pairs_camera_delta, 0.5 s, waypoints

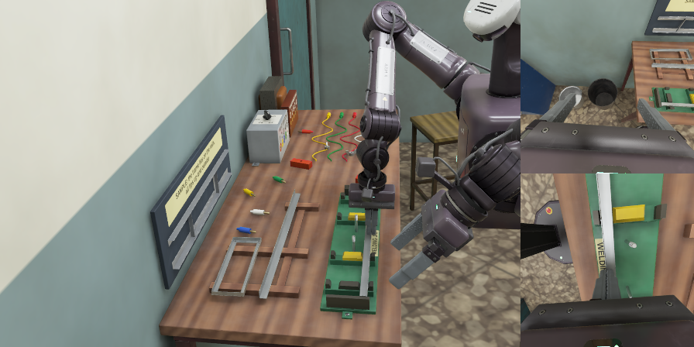R 284 142 1495, 7 90 43, -98 -3 21, 1. L 224 138 939, -61 67 43, 22 -37 90, 110. Base. Camera 854, -9 -90 -44

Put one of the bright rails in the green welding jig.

R: position x=+1 y=+7 z=+3 grip=-1 | L: position x=+0 y=+0 z=+0 rotation rx=-0.1 ry=+0.0 rz=+0.0 | base forward=+0 left=+0 turn_left=+0.0
